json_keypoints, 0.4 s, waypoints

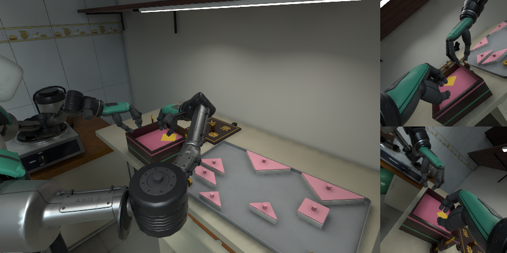R 566 -54 155, -1 40 -92, 4 92 40, 18, tips 15 30 124, 23 64 125, 6 63 125, -10 41 66, -21 40 60. L 498 51 155, 41 -13 -90, -88 20 -43, 18, tips 15 -30 124, 21 -63 125, 4 -63 125, -12 -64 121, -28 -65 109. Base. Camera 156 -640 529, 60 66 -46, 73 -68 -3
{"right": {"points": [567.2, -101.4, 265.5, 565.4, -71.2, 147.9, 566.8, -36.3, 162.9], "thumb": [14.6, 30.2, 124.5], "index": [23.5, 63.6, 125.2], "middle": [5.9, 62.8, 125.3], "ring": [-9.7, 40.5, 65.7], "little": [-21.0, 39.5, 59.5]}, "left": {"points": [448.7, 66.3, 263.6, 480.6, 54.7, 146.9, 514.4, 47.2, 163.1], "thumb": [15.2, -30.0, 124.4], "index": [21.3, -63.1, 125.3], "middle": [4.0, -63.3, 125.2], "ring": [-12.2, -63.9, 121.4], "little": [-27.6, -65.3, 109.3]}, "base": [0.0, 0.0, 0.000]}

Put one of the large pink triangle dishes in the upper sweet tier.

{"right": {"points": [567.2, -101.3, 265.7, 565.3, -71.1, 148.0, 566.8, -36.3, 163.1], "thumb": [14.6, 29.5, 124.4], "index": [23.5, 63.7, 125.1], "middle": [5.4, 63.1, 125.4], "ring": [-9.7, 40.9, 65.0], "little": [-21.3, 39.5, 59.3]}, "left": {"points": [448.6, 66.5, 263.6, 480.5, 54.9, 147.0, 514.3, 47.3, 163.2], "thumb": [15.0, -29.2, 124.0], "index": [21.4, -62.9, 125.2], "ring": [-12.1, -63.3, 121.4], "little": [-27.6, -65.0, 109.3]}, "base": [11.5, -10.4, 0.000]}
